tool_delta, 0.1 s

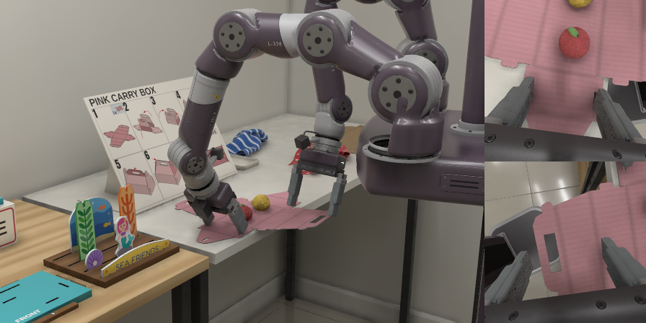R 158 509 1440, -22 94 -27, -83 -3 55, 92. L -36 542 1421, 32 81 49, 84 0 -55, 80. Base. Camera 561, 0 27 96, 100 0 0

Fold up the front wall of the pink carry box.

R486501518489501496500 L496501507499499501501 B500500500
